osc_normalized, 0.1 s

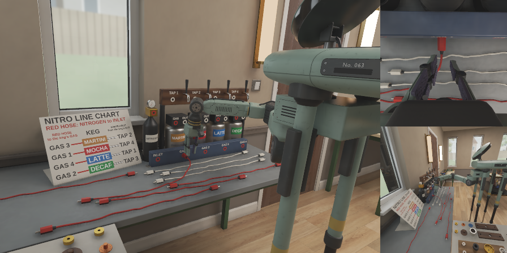R 772 42 827, 15 0 -99, 0 -100 0, 29. Base. Camera -259 665 1271, 83 -49 -25, -50 -87 5

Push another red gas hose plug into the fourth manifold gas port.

[-0.087, -0.135, 0.012, -0.005, 0.005, -0.127, 0.52, 0.000, 0.000, 0.000]
